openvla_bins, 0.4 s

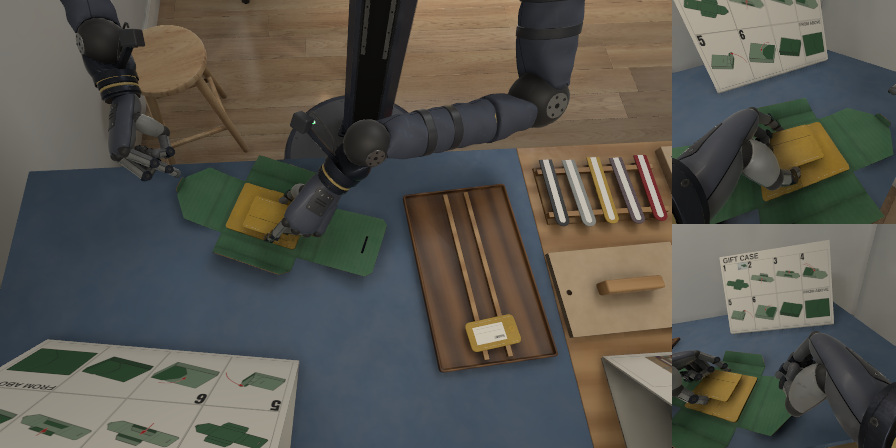R -275 -89 680, 62 58 53, -37 81 -46, 0, tips 21 44 80, 17 47 124, 6 43 74, -10 40 66, -23 39 60. L -106 -14 733, -56 12 82, 32 -88 34, 38, tips 16 -14 124, 15 -91 125, 6 -44 64, -10 -42 57, -22 -42 52. Base. Camera 1501, 1 -36 -93

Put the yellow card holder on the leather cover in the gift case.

128 128 128 128 128 128 0 128 128 128 128 128 128 128 128 128 128 128 128 128 128 128 128 128 127 128 128 128 115 128 135 128 129 121 127 128 128 128 128 128 128 128 128 128 128 128 128
